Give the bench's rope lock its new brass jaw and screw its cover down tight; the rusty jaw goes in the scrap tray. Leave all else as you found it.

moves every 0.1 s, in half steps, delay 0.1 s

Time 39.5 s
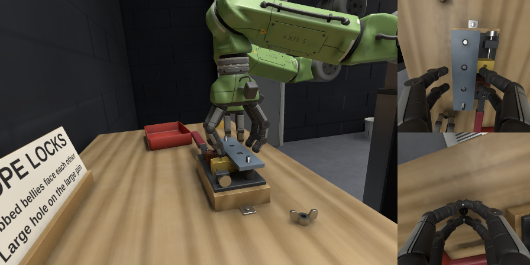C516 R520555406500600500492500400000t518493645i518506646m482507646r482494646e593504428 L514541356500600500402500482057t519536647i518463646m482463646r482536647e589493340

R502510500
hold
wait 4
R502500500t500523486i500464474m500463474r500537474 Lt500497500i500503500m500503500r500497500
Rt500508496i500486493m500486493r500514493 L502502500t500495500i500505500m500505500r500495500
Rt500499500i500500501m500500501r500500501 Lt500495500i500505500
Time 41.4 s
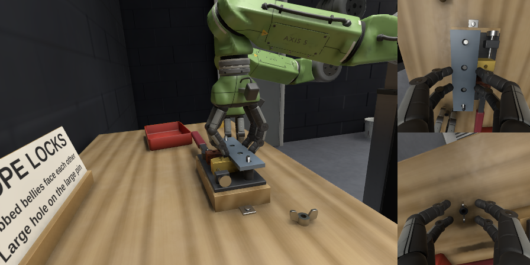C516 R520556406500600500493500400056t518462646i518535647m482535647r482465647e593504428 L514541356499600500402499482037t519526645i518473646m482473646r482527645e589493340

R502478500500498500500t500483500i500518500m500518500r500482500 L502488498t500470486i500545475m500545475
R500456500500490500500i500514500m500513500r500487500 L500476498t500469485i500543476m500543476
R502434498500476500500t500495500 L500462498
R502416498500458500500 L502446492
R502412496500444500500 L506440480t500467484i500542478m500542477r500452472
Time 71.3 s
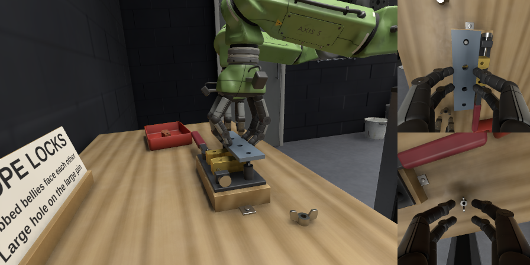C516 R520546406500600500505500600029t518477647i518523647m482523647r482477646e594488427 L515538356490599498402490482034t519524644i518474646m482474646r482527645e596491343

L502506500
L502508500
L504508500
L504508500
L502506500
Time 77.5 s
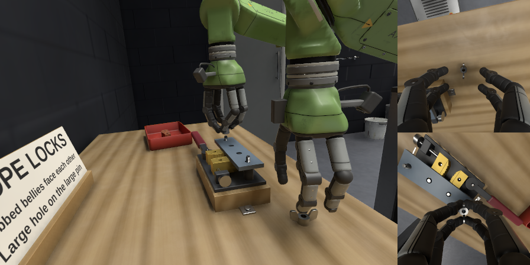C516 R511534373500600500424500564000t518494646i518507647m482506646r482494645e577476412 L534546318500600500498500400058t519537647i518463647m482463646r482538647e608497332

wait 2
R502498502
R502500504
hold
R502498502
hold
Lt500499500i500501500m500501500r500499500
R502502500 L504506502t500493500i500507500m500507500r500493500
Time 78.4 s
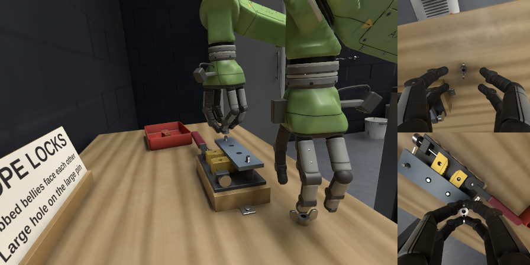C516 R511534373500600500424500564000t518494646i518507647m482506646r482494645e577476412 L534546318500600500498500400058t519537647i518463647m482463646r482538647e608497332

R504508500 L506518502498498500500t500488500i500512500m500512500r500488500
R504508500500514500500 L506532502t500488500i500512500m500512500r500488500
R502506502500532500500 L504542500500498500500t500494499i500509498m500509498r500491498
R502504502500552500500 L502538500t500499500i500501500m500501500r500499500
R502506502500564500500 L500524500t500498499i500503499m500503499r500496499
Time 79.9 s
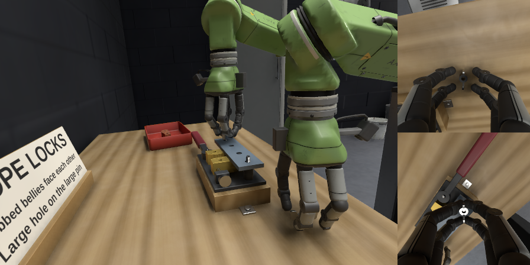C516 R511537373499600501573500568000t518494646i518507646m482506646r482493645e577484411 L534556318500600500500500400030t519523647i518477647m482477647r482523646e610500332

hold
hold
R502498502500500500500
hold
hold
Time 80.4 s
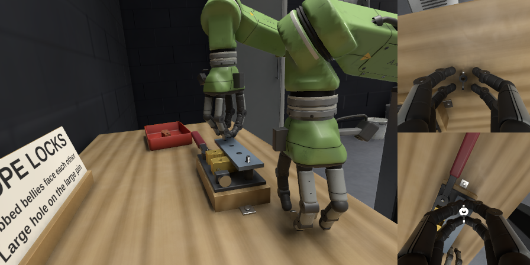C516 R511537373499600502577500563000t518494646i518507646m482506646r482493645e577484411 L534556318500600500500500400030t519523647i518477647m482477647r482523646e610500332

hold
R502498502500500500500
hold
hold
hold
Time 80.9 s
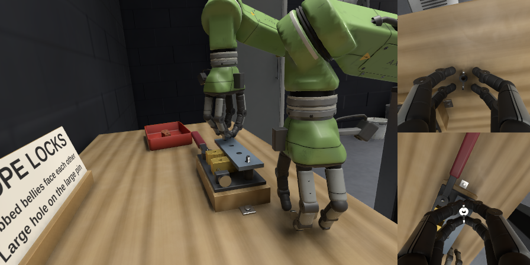C516 R511537373499600503577500563000t518494646i518507646m482506646r482493645e577484411 L534556318500600500500500400030t519523647i518477647m482477647r482523646e610500332

Rt500528482i500459469m500461470r500538472 Lt500498500i500502500m500502500r500499500
Rt500513494i500480490m500481490r500518491 Lt500495500i500506500m500505500r500495500
Rt500499500i500499500m500500501r500500501 Lt500495500
Ri500501500m500501500r500499500 Lt500495500i500506500m500505500r500495500
Rt500499499i500501499m500501499r500499499 Lt500495500i500506500m500505500r500495500
Rt500499499i500501499m500501499r500499499 Lt500495500i500506500m500505500r500495500
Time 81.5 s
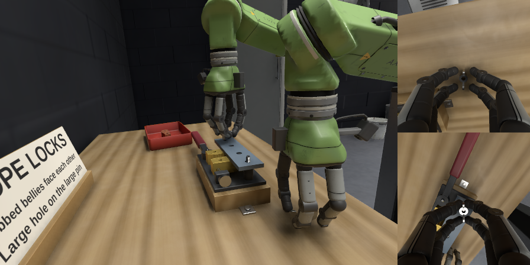C516 R511537373499600502577500563001t518491646i518509647m482508647r482491647e577484411 L534556318500600500500500400017t519517647i518484647m482483647r482518647e610500332

Rt500496499i500504499m500504499r500497499 Lt500495500i500506500m500505500r500495500
Rt500489500i500512500m500511500r500489500 Lt500495500i500506500m500505500r500495500
Rt500485501i500516501m500515501r500485501 Lt500495500i500506500m500505500r500495500
Rt500483501i500518501m500518501r500482501 Lt500495500i500506500m500505500r500495500
Ri500512500 Lt500499500i500502499m500505500r500495500
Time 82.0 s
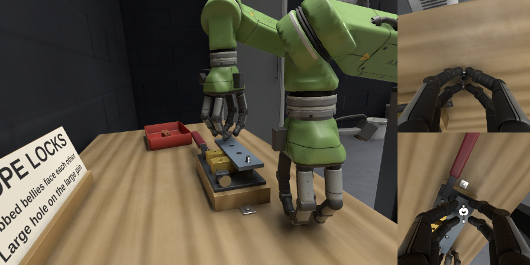C516 R511537373499600502577500563028t518478646i518522647m482521647r482479646e577484411 L534556318500600500500500400002t519509647i518491647m482490647r482510647e610500332

Li500501499m500505500r500495500
Lt500488494i500518491m500515492r500485492
Lt500475486i500535478m500532479r500468479
R502498498 Lt500466476i500546462m500544462r500456463
R510496470496494498500 L502488502t500466476i500546461m500544463r500456463
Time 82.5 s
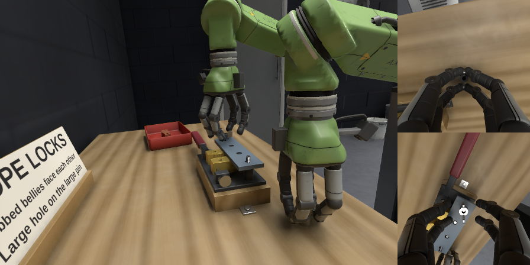C516 R511537373499600502577500564046t518469647i518531647m482531647r482469647e577484411 L534556318500600500500500400000t519507646i518494646m482493646r482507646e610500332

R518494434496488498500 L502474502500498502500r500457464
R504494426498488498500 L502460500500478502500m500543464
R482496442500488500500 L502448500500452500500
R452498480500488500500 L500444500500430498500
R434498518498488500500 L500448502500416500500
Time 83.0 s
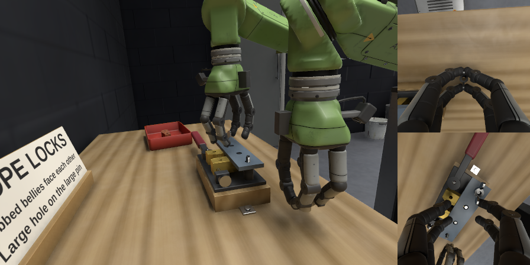C516 R510536359500600501571499571049t518469647i518534647m482531647r482469647e571479403 L534547318500600500522500403000t519506646i518494646m482494646r482507646e609498332

R432498552498488502500i500495500 L500452502500408500500
R444500572498486502500i500496500 L500454504500406500500
R484500576500486500500i500499500 L500454504500404500500
R526498564500488500500 L498454504500406500500
R564502532500488502500i500501500m500503500 L490460504500410500500
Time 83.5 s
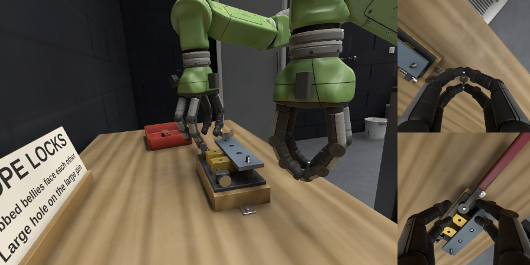C516 R498536373501600500562499578045t518469647i518530647m482528646r482469647e568479409 L534535318499600500588500452000t519506646i518494646m482494646r482507646e606496331

R586502494500488502500 L480466504500416500500
R584500456500488500500m500504500 L474480504502432500500
R564498428500488498500 L470490504502446500500
R526498424502488498500m500501500 L474498502500464500500
R496500436500488498500m500499500 L482498502500478500500
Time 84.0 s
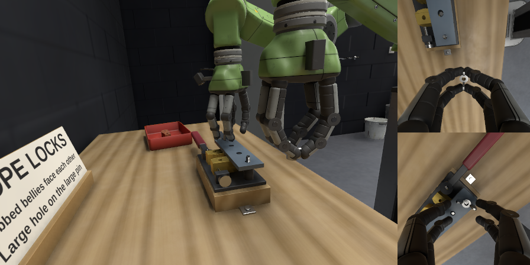C516 R515536365500600500553500585047t518469647i518532647m482532646r482469647e578483407 L528529320500600500599500514000t519506646i518494646m482494646r482507646e598494331

R460500466500488500500 L492498502
R432498500498488500500i500496499 L500498502
R422496532498488500500i500495499 Le506470500
R430498554498486502500
R466500566498486502500i500499500
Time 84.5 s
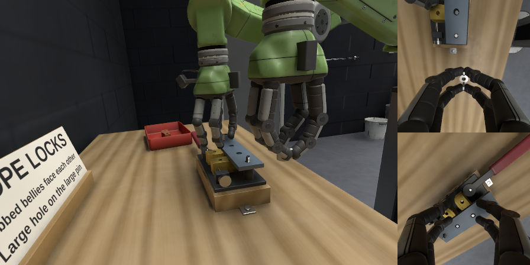C516 R501536362501600500544499590045t518469647i518530646m482531646r482469647e565476404 L526529319500600500598500520000t519506646i518494646m482494646r482507646e597494331

R508500568500488502500i500501500
R552502550500488502500
R586502518500488500500m500503501
R594500478500488500500m500504501
R582498446502488500500
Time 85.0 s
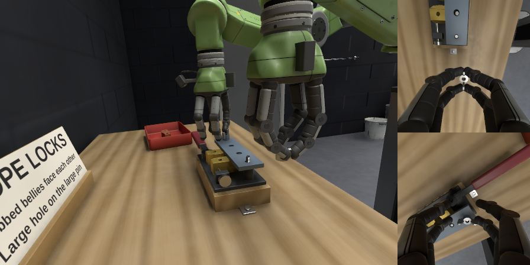C516 R507537373500600499534501594045t518469647i518531646m482530646r482469647e575482411 L526529320500600500598500520000t519506646i518494646m482494646r482507646e597494331

R548498434502488498500m500501500 L500498498500498500500
R512500438500488498500m500499500
R466500456498488498500i500498500
R434498480498488500500i500496500
R418498508500488500500i500495500
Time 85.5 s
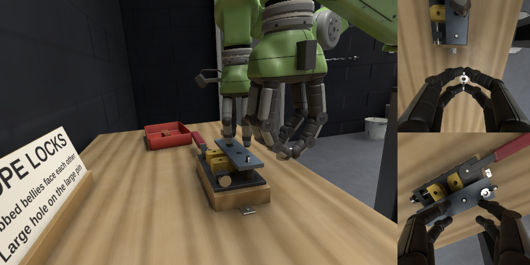C516 R513537359501600500523500597049t518469647i518534647m482531647r482469647e573479404 L526529319500600500598500520000t519506646i518494646m482494646r482507646e597494331

R418498532500488502500
R450498554498488502500i500499500
R492500570498486502500i500501500
R540502562500486500500
R578500540500488500500m500503500
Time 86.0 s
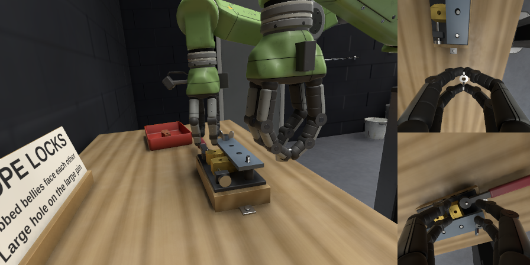C516 R500537368500600500513500599045t518469647i518530647m482528646r482469647e567477406 L525529319500600500598500520000t519506646i518494646m482494646r482507646e597494331

R596500504500488500500m500504500
R594500470500488500500 L504498500
R564498448502488500500m500501500
R528500440500488498500m500499500
R480500450500488498500
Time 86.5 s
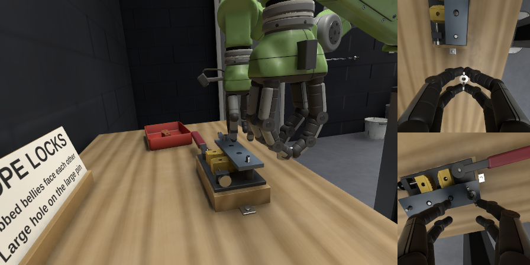C516 R520537365499600500501500600048t518469647i518534647m482532647r482469647e582483410 L526529320500600500598500520000t519506646i518494646m482494646r482507646e597494331

R444500462500488498500i500496500
R448498480
R474496494498496502500i500496500 Lt499468478i500546462m500543463
Ri500499500
Ri500501500
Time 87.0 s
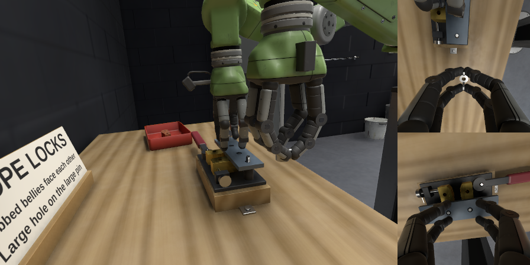C516 R511537358500600500493500600045t518469647i518530647m482531647r482469647e574479404 L525529319500600500598500520000t518507646i518494646m482494646r482507646e597494331

hold
hold
R500502500
hold
R502502502
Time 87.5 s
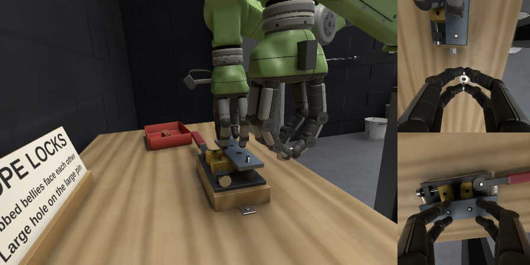C516 R511537358500600500494500600046t518469647i518531647m482531647r482469647e574479404 L526529319500600500598500520000t518507646i518494646m482494646r482507646e597494331

hold
hold
R466498510500496500500
R434498516500492500500
R444496516500492500500
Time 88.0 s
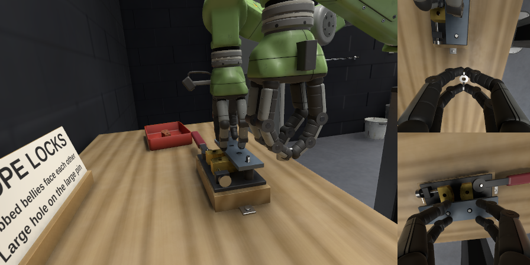C516 R509537359500600500492500600046t518469647i518531647m482531647r482469647e572478404 L526529320500600500598500520000t518507646i518494646m482494646r482507646e597494331

R474496516
R496482512
R508468512m500503501
R534476536m500502500
R556498562
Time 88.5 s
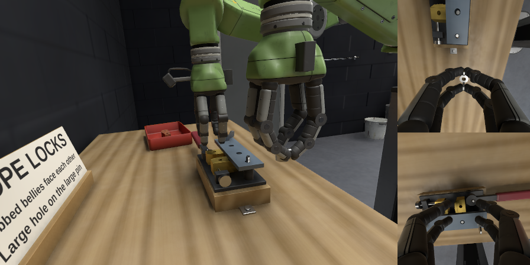C516 R502534362500600500489500599046t518469647i518531647m482531647r482469647e567475404 L525529319500600500598500520000t518507646i518494646m482494646r482507646e597494331

R550520560
R530530538
R512524516
R502510504m500499500
hold
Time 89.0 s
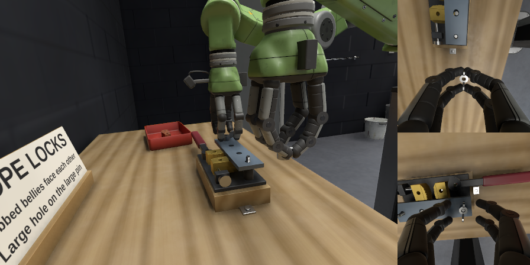C516 R511538373500600500489500599046t518469647i518531647m482532646r482469647e577481412 L526529320500600500598500520000t518507646i518494646m482494646r482507646e597494331

hold
hold
hold
hold
hold
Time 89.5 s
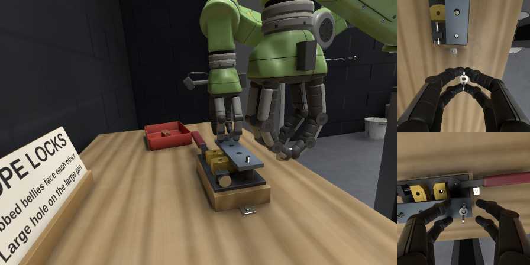C516 R511538373500600500489500599046t518469647i518531647m482531646r482469647e577481412 L526529320500600500598500520000t518507646i518494646m482494646r482507646e597494331

R504498500500510500500t500505500i500495500m500495500r500505500
R504498500500518500500
Rt500505500i500495500m500495500r500505500
R504500502500504500500t500505500i500495500m500495500r500505500
Rt500505500i500495500m500495500r500505500
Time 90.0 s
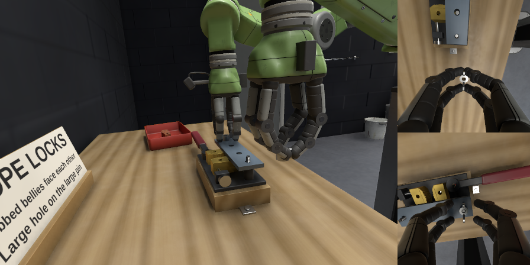C516 R511538373500600500497500600036t518474647i518526647m482526646r482473647e577482412 L526529319500600500598500520000t518507646i518494646m482494646r482507646e597494331

Rt500505500i500495500m500495500r500505500
Rt500505500i500495500m500495500r500505500
Rt500505500i500495500m500495500r500505500
Rt500505500i500495500m500495500r500505500
Rt500505500i500495500m500495500r500505500
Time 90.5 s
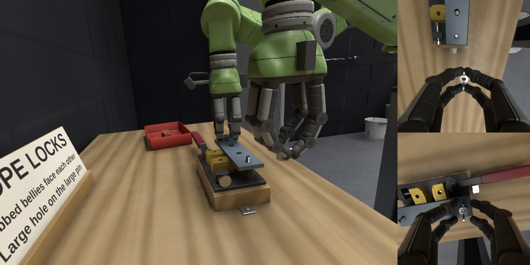C516 R511538373500600500497500600019t518483647i518518647m482518646r482482647e578482412 L526529320500600500598500520000t518507646i518494646m482494646r482507646e597494331

Rt500505500i500495500m500495500r500505500
Rt500505500i500495500m500495500r500505500
Rt500505500i500495500m500495500r500505500
Rt500505500i500494500m500495500r500505500
Rt500503500i500494500m500495500r500506500
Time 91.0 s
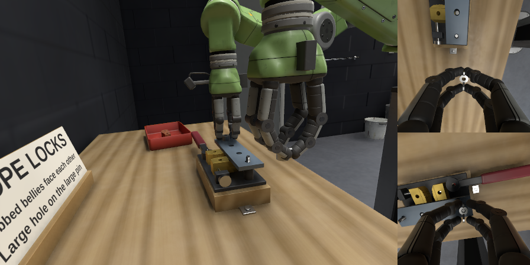C516 R511538373500600500497500600004t518491647i518511647m482511647r482489647e578482412 L526529320500600500598500520000t518507646i518494646m482494646r482507646e597494331

Rt500499500i500494500m500495500r500506500
Rt500507497i500491496m500492496r500509496
R502500502500502500500t500521489i500472483m500474484r500527484
R502500502500506500500t500532479i500459468m500460469r500541468 Lt501468478i499545463r499457464
R502498502500510500500t500534475i500456462m500457464r500544462
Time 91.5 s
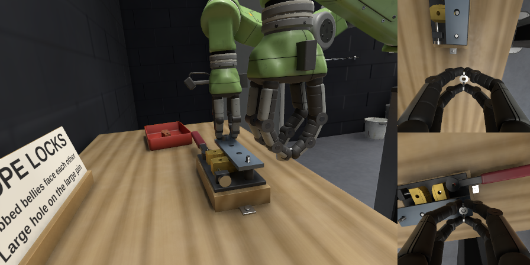C516 R511538373500600500498500600000t518492647i518507647m482507646r482493647e578482412 L526529320500600500598500520000t518507646i518494646m482494646r482507646e597494331

R502496502500516500500r500543463
R502496502500522500500t500533476i500457463r500543464
R502496502500526500500t500532477
R502496502500526500500
R502496502500528500500
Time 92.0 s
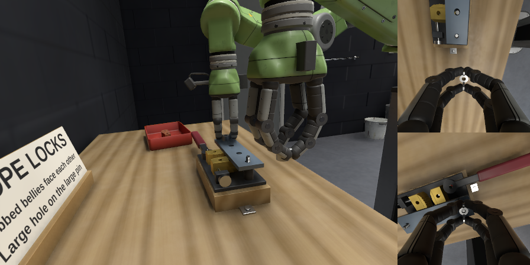C516 R511538373500600500516500599000t518494646i518506646m482507645r482494646e578483412 L526529319500600500598500520000t519507646i518494646m482494646r482507646e597494331

R502496502500528500500
R502496502500524500500
R502496502498520500500
R502496502498516500500
R502496502500512500500
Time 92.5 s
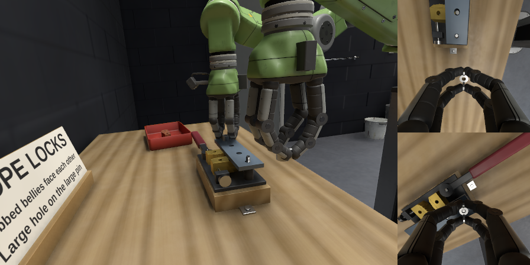C516 R511538373500600500536500593000t518494646i518506646m482507645r482494646e578483412 L526529319500600500598500520000t519507646i518494646m482494646r482507646e597494331

hold
R502496502500502500500
hold
hold
hold
R502496504500534500500
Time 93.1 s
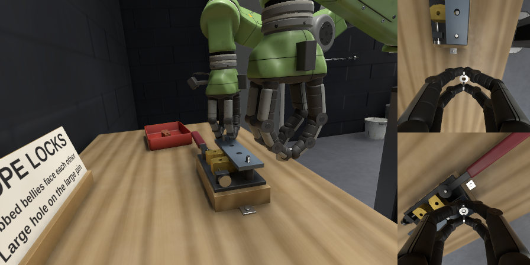C516 R511538373500600500540500592000t518494646i518506646m482507645r482494646e577483412 L526529319500600500598500520000t519507646i518494646m482494646r482507646e597494331

R502496504500566500500
R502496504500582500500
R502496504500584502500
R502496504500584502500
R504496504500582500500
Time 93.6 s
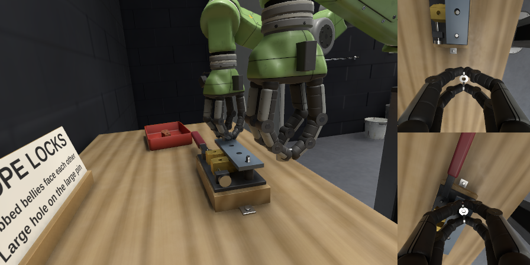C516 R511538372500600500588500548000t518493646i518505646m482507645r482494646e578486412 L526529319500600500598500520000t519507646i518494646m482494646r482507646e597494331

R502496504500566500500
R504496504500546500500
R504496504500524500500
Ri500458465m500457465r500542465
R504496504500504500500
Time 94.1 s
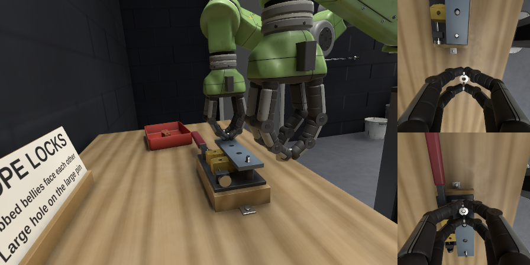C516 R511538372500600500599500516000t518493646i518505646m482507645r482494646e577487412 L526529319500600500598500520000t519507646i518494646m482494646r482507646e597494331

hold
R504496504500508500500
R504496504500530500500
R504496504500554500500
R504496504500568500500
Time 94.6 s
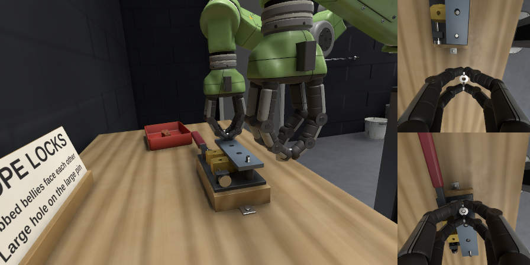C516 R511538372500600500600500503000t518493646i518505646m482507645r482494646e577487412 L525529319500600500598500520000t519507646i518494646m482494646r482507646e597494331

R504496504500568500500
R504496504500552500500
R504496504500532500500t501535476i500460466r500540467
R506496504500518500500
Ri500461467m500454464r500538468
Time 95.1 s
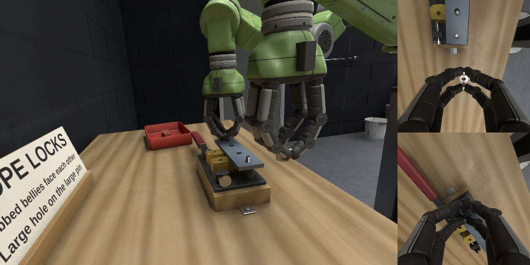C516 R511538372499600500592501462000t518491646i518504645m482509646r482496645e577488411 L525529319500600500598500520000t519507646i518494646m482494646r482507646e597494331

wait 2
R506494504t501520490i500477487m500473486r500522487
Rt500501500i500499500m500499500r500501500 L504494502
Rt500499500i500501500m500501500r500499500
Rt500499499i500501499r500499499
Rt500500499i500502499m500501499r500499499
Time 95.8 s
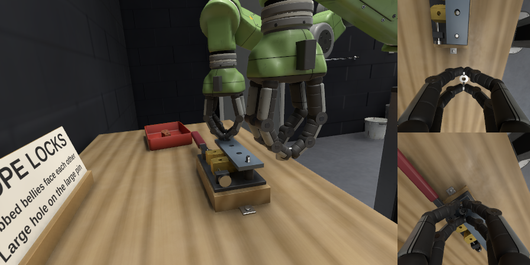C516 R511538373499600500592500461001t517488648i518505646m482512647r482494646e577488412 L526529319500600500598500520000t519507646i518494646m482494646r482507646e597494331

R502498502t500499499i500503500m500501499r500499499 L502498502
R502490502t501493499i500511501m500508500r500489500 L498500510
R504480504t501486499i500517501m500513500r500482500 L492500522
R506464514t501483500i500520501m500517501r500480501e498498500 L484500540e488488512
R508452528t500484500i500520500m500518500r500480501e496502502 L478500556e484482518
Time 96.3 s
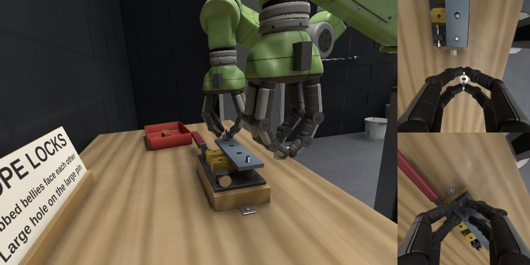C516 R511535373500600500591500460026t518476646i518518646m482521646r482481646e577488412 L524529322500600500598500521000t519506646i518494646m482494646r482507646e596493332

R516456556t500488500i500516500m500514500r500485501e496504504 L474502566e480484522
R524470582t500494500r500490500 L474502566
R526480592i500505500 L480506554
R524484586 L488512538
R520488568 L494514518
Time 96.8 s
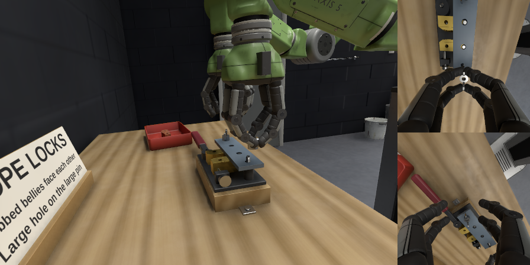C516 R515526390499600499591501459058t518462646i518537646m482537647r482462647e584490421 L518531337500600500598500520000t519506646i518494646m482494646r482507646e591491337

R516492552i500501500 L498512504
R510494534
R506496520 L502502498
R504498510
hold
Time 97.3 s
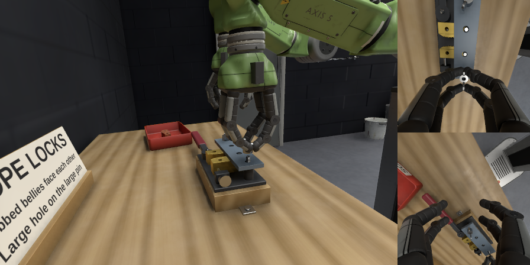C516 R518525401500600500591500459059t518462646i518538646m482538646r482462646e587489424 L517533339500600500598500521000t519507646i518494646m482494646r482507646e591492337

L504498500
hold
hold
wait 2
R502498500
R502496498
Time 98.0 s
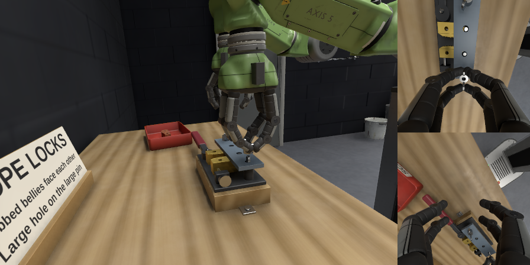C516 R518525401500600500591500460059t518462646i518538646m482538646r482462646e587489424 L517533339500600500598500520000t519507646i518494646m482494646r482507646e592492337

hold
hold
hold
L502504500
L502508500500504500500
L502508498500520500500
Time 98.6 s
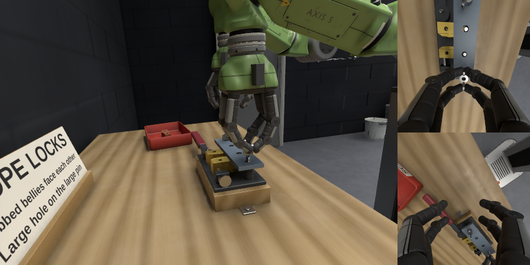C516 R518524401500600500591500460059t518462646i518538646m482538646r482462646e587489424 L517534339500600500598500519000t519506646i518494646m482494646r482507646e592492337

L502504500500538500500t499468478m500544462r500457463
L502504500500556500500
L502504500500568500500
L502504500500578500500
L502504500500584500500
